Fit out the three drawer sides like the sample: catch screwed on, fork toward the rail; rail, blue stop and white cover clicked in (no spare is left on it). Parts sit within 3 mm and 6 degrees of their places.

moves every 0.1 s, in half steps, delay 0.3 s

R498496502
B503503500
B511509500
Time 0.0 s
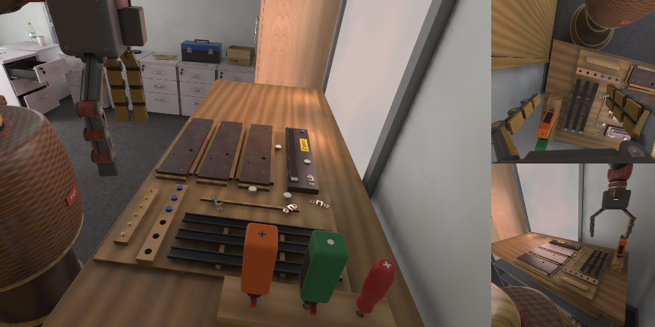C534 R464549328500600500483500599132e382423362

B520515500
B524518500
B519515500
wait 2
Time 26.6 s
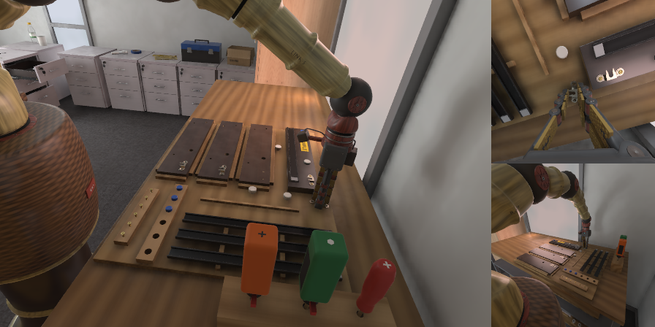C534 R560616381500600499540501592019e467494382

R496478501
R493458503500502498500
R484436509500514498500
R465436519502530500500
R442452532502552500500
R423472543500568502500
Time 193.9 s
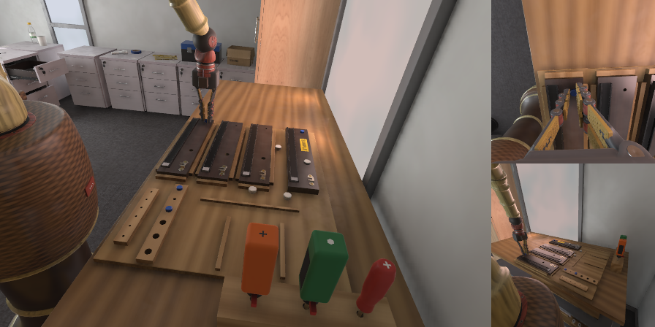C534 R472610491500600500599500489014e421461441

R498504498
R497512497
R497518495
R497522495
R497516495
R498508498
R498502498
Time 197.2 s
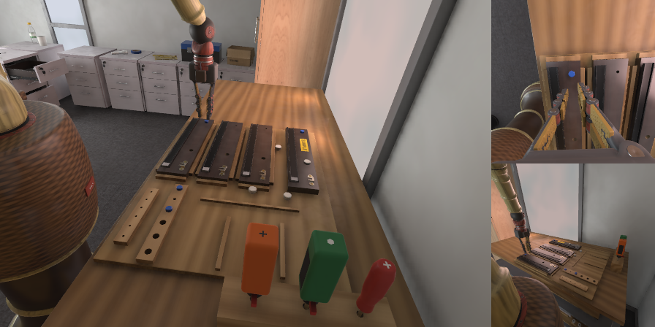C534 R471601475500600501599500488022e418451428

R492496377
R492496377
R492496379
R492498379
R490498379
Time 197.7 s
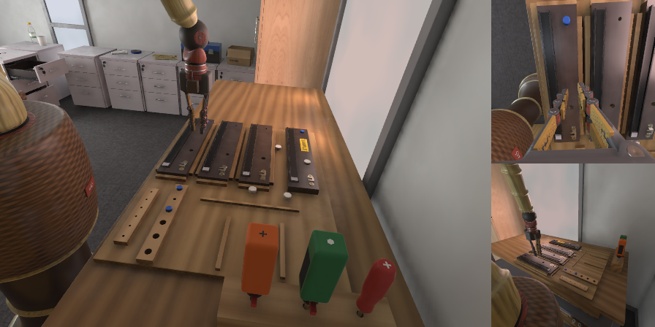C534 R469601446500600501599500488022e417444413

R492498377
R494496378
R492498377
R493502382
R492512386
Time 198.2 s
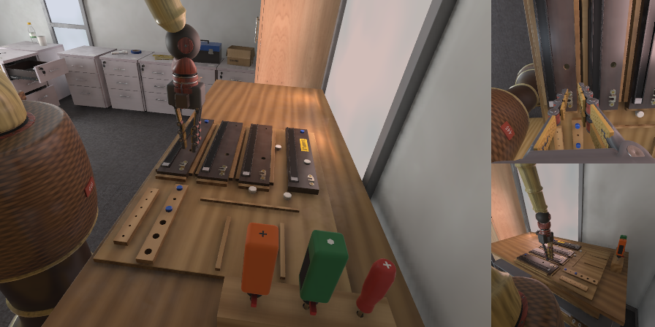C534 R467601416500600501599500488022e416440397

R493526408
R496538442
R499536475
R502518492
hold
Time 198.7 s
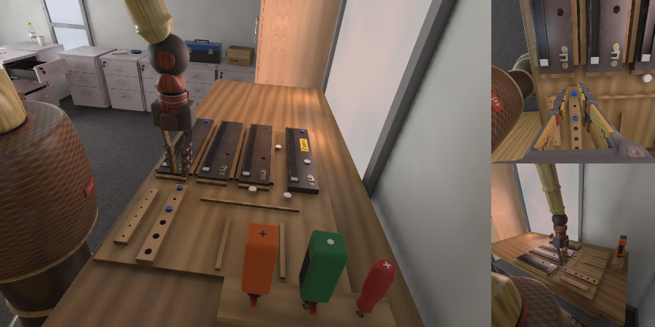C534 R465604389500600501599500488022e419442385

R496496499
hold
hold
hold
hold
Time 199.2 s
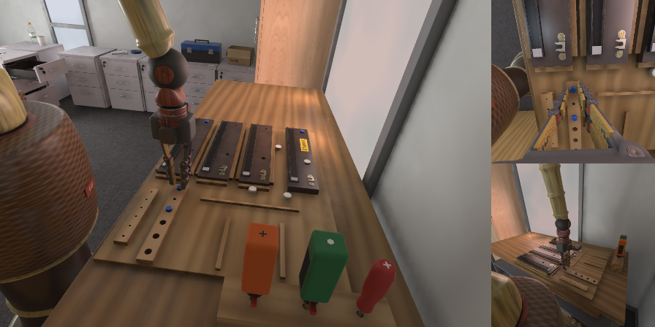C534 R465608388500600500599500488022e421444385

hold
hold
R498498500
hold
R500498500
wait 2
R498504500
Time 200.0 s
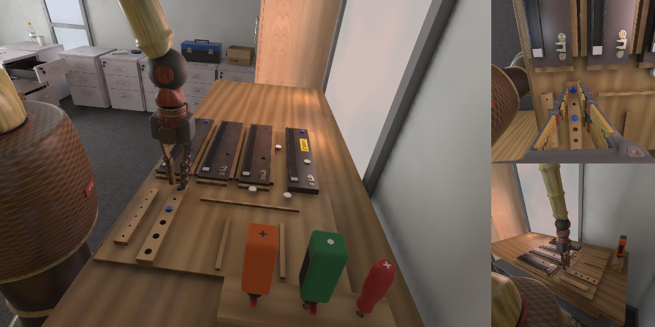C534 R465608388500600500599500488022e421444385

R498510498
R498512498
R498510498
R498508500
R498506500
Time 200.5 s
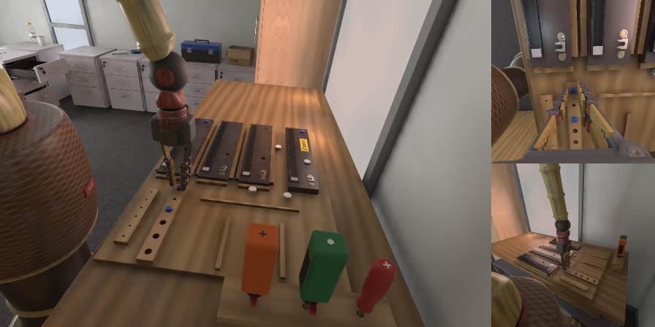C534 R466610388500600500599500488022e422445385

hold
hold
R498498498500500500485
hold
hold
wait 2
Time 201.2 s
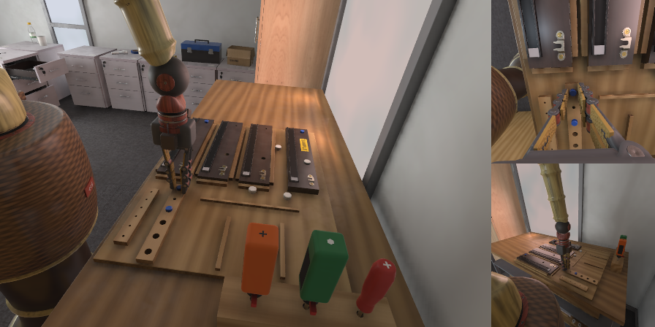C534 R466612388500600500599500488022e424447385

hold
hold
hold
hold
hold
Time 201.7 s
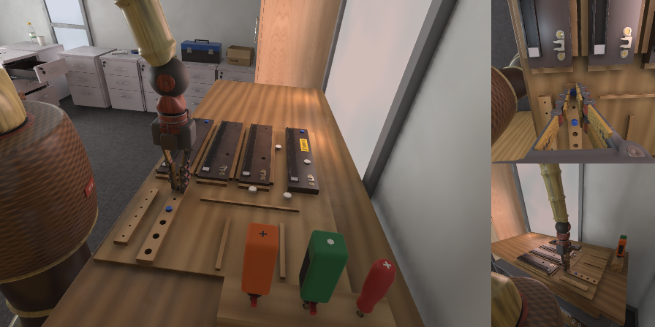C534 R466612388500600500599500488014e424447385

R498478500
R500456502
R506438520
R513440542
R525456575
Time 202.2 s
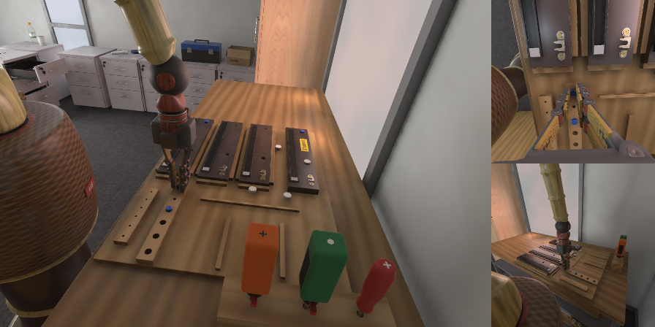C534 R466609388500600500599500488013e421444385

R534476598
R541492611
R543496614
R539498613
R539496613
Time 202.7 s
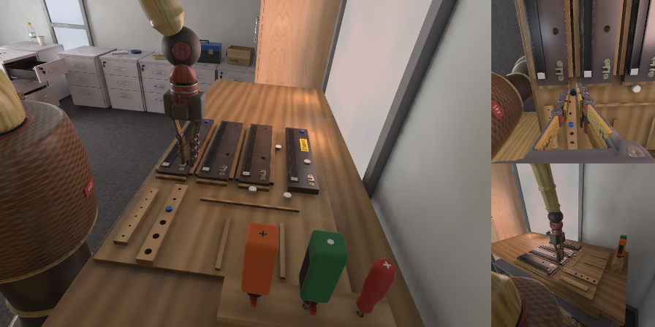C534 R473600407500600499599500488013e418441395

R539498613
R539498613
R541498611
R541498611
R541498611
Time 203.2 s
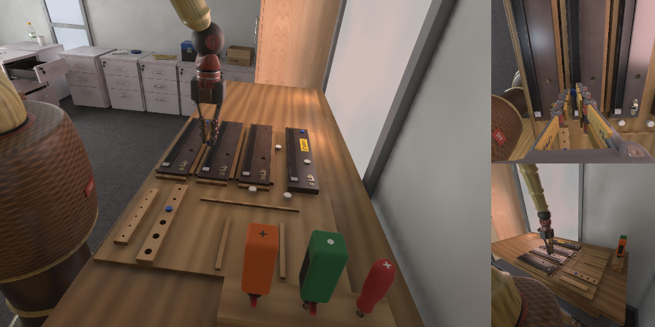C534 R483600435500600499599500488013e424447410

R539498611
R539496611
R539498611
R540504609
R535512600
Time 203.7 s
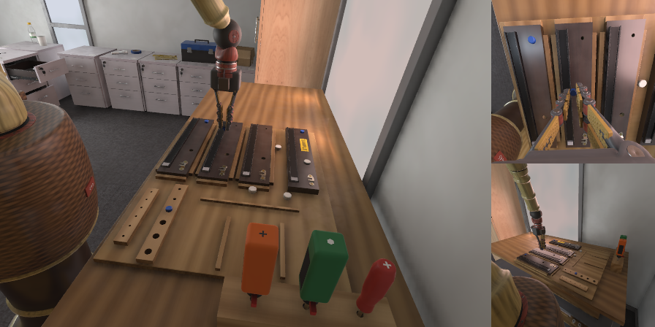C534 R493600464499600499599501488013e429456424

R526524569
R514532538
R504524511
hold
hold
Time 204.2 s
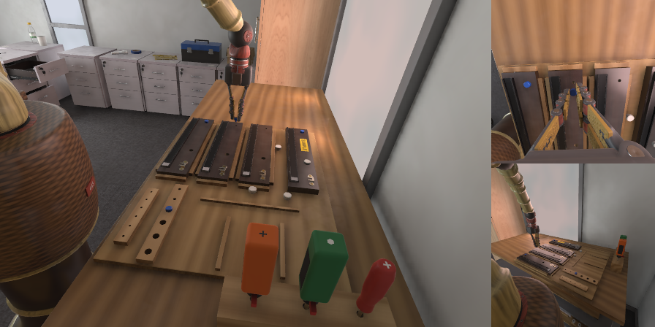C534 R501605485499600499599501488013e435469436

hold
hold
hold
R497500503
R497504505
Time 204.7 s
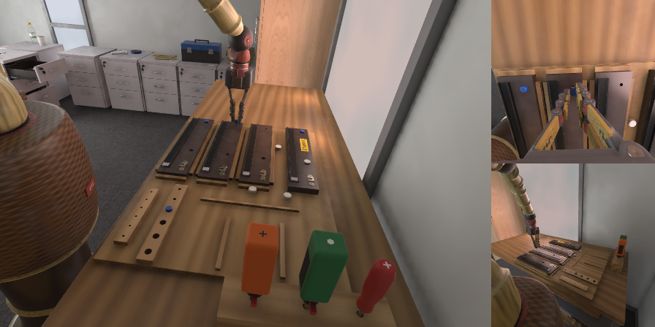C534 R501606485500600500599500488013e435470436

R497506505
R500504502
R500502500
R498504498
R498506498
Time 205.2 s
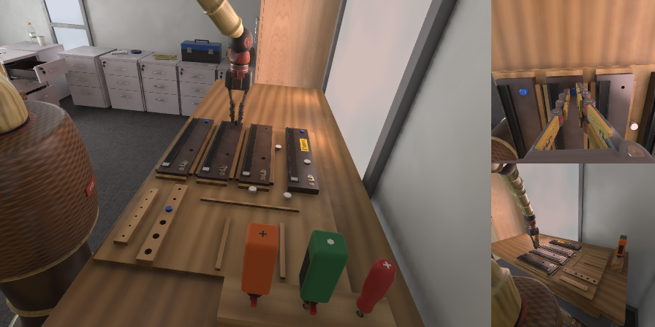C534 R501608487500600500599500488013e436471438

R498504498
R498502498
Re509504506
hold
hold
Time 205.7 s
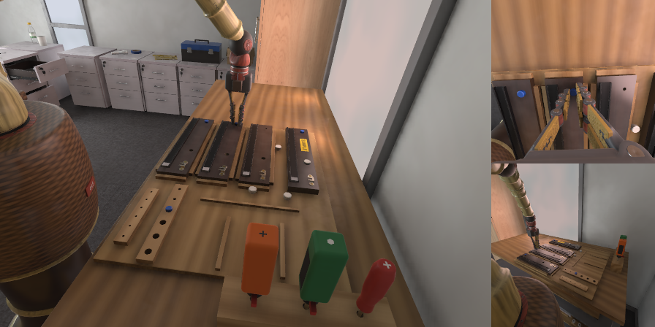C534 R501610487500600500599500488013e436472438

hold
hold
hold
R498494498
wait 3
R497504497
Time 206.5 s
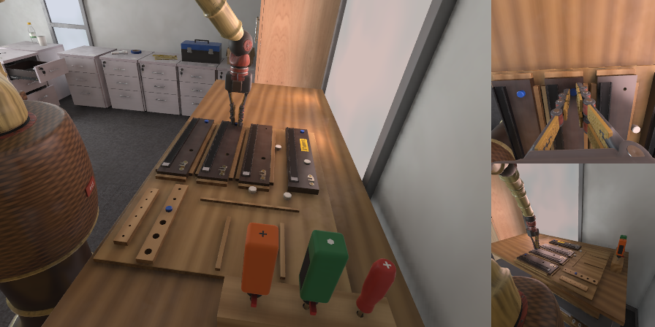C534 R501610487500600500599500488013e436472438

R497512497
R495518497
R495520495
R497514497
R497506497
R498502498
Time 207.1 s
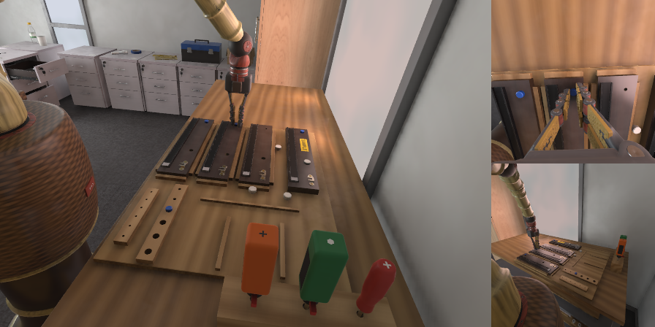C534 R501611487500600500599500488013e437473438

R498498498
R498496498
R498494498
hold
hold
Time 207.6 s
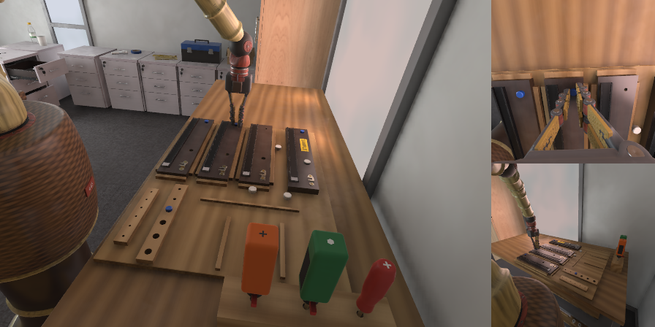C534 R501611487499600500599501489013e437473438

hold
R498494498500500498510
R498494498500500498509
hold
hold
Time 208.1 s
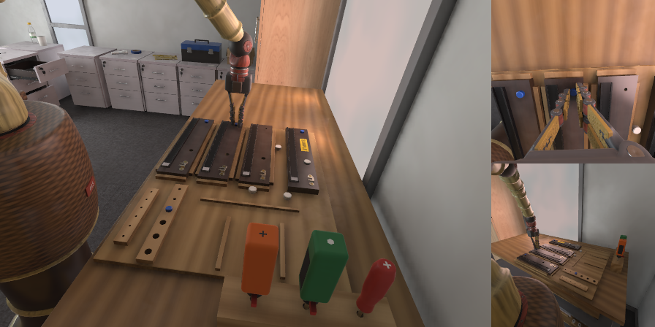C534 R501611487500600500599500489013e436472438

hold
hold
R497490497
R497476497
R493460486
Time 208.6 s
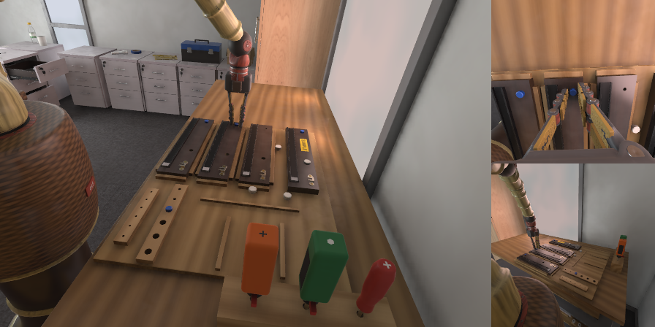C534 R501610487500600500599500488023e436472438

R488450463
R478454432
R470470405
R463486389500500502500
R462496385
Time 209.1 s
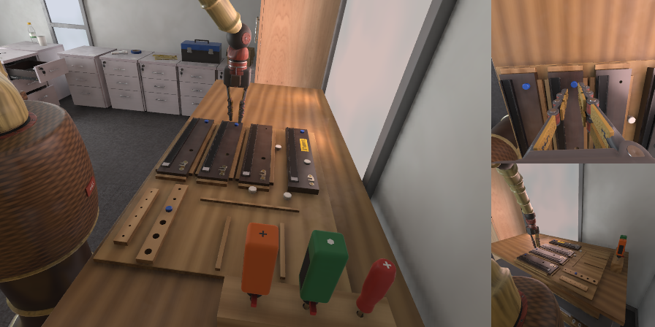C534 R499602481501600500599499489023e433464433

R464496386
R464498386
R464496386
R462498385
R462496385
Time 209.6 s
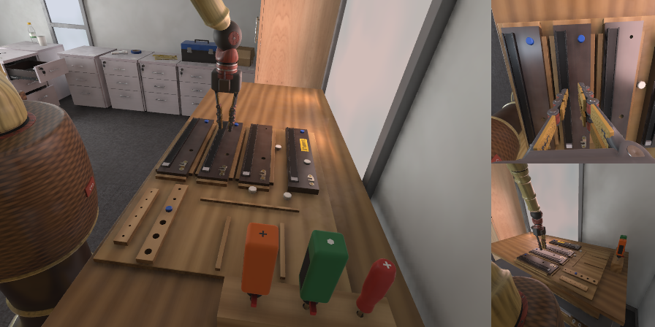C534 R491601453500600501599500489023e428452418

R462496385
R464496386
R462498385
R462498385
R462498385
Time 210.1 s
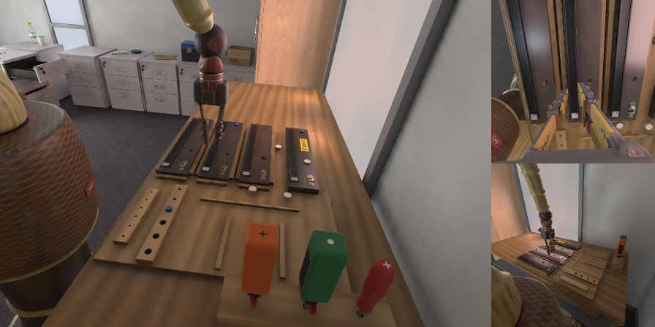C534 R481601425500600501599500488023e424445404

R464496386
R464496386
R464496384
R464498384
R465504388
